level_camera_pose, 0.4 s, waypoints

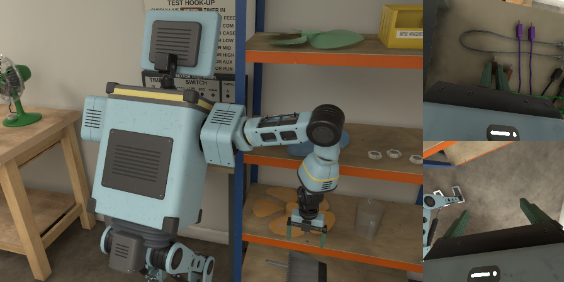R 330 898 965, 1 100 -1, 93 -1 -37, 110. L -22 775 1585, 55 80 -24, -40 0 -92, 11. Base. Camera 1611, -1 44 90, 100 3 0
R582725491501600499593499463110 L495694646555580476460500408011 B500500500

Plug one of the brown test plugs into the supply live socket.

L488680646557580482470500405000
